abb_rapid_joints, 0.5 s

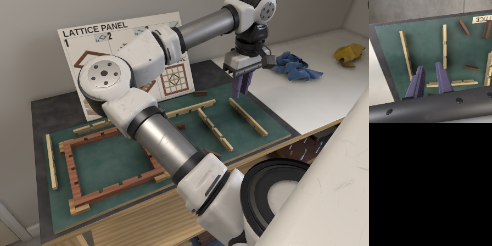R joints -10 107 71 112 67 101 86, 511 -320 176, 0 0 -100, 21 98 0, 22. Torso joints 583. Camera 233 204 567, 51 -55 -67, -72 -69 2
MoveAbsJ [-9.9,106.6,70.7,111.6,66.9,100.8,85.5], vmax, fine, tool0;
g_MoveTo 21.9;
Set_torso [582.7];

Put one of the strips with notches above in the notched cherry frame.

MoveAbsJ [-16.2,98.0,79.2,115.9,77.6,96.0,98.2], vmax, fine, tool0;
